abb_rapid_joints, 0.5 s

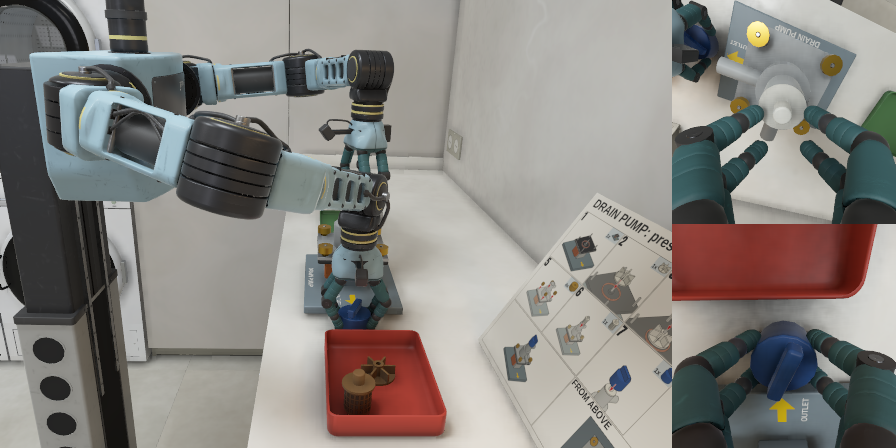R joints 85 44 -105 105 82 -73 -118, 448 -166 26, 0 0 -100, -100 -1 0, 37, tips 19 -27 131, 19 27 131, -19 27 130, -19 -27 131. L joints 96 16 -86 87 95 -96 2, 467 9 203, -1 1 -100, -35 94 1, 33, tips 18 25 131, 19 -25 131, -19 -23 131, -19 23 131. Torso joints 803. Base. Camera 377 -920 463, 4 94 -34, 100 -3 4
T_ROB_R: MoveAbsJ [85.4,44.2,-105.1,104.5,81.9,-73.3,-118.4], vmax, fine, tool0;
T_ROB_R: g_MoveTo 37.3;
T_ROB_R: Set_thumb [18.7,-26.8,130.5];
T_ROB_R: Set_index [18.6,26.7,130.5];
T_ROB_R: Set_middle [-18.6,26.7,130.3];
T_ROB_R: Set_ring [-18.6,-26.9,130.6];
T_ROB_L: MoveAbsJ [95.7,16.2,-86.4,86.9,95.2,-95.8,1.8], vmax, fine, tool0;
T_ROB_L: g_MoveTo 33.4;
T_ROB_L: Set_thumb [18.4,24.6,131.0];
T_ROB_L: Set_index [18.6,-25.0,130.8];
T_ROB_L: Set_middle [-18.6,-23.1,130.5];
T_ROB_L: Set_ring [-18.6,23.5,131.2];
Set_torso [803.2];
Set_base [0.0,0.0,0.0];

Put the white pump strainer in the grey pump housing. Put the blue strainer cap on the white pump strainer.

T_ROB_R: MoveAbsJ [85.5,44.2,-105.1,104.6,82.0,-73.4,-118.4], vmax, fine, tool0;
T_ROB_R: g_MoveTo 22.3;
T_ROB_R: Set_thumb [18.1,-12.6,127.1];
T_ROB_R: Set_index [20.6,3.7,122.5];
T_ROB_R: Set_middle [-16.6,3.7,122.3];
T_ROB_R: Set_ring [-16.6,-2.9,122.6];
T_ROB_L: MoveAbsJ [97.0,16.0,-86.5,86.3,96.4,-96.1,1.5], vmax, fine, tool0;
T_ROB_L: g_MoveTo 32.8;
T_ROB_L: Set_thumb [18.4,24.4,131.0];
T_ROB_L: Set_index [18.6,-24.9,130.8];
T_ROB_L: Set_middle [-18.6,-23.6,130.6];
T_ROB_L: Set_ring [-18.6,24.0,131.3];
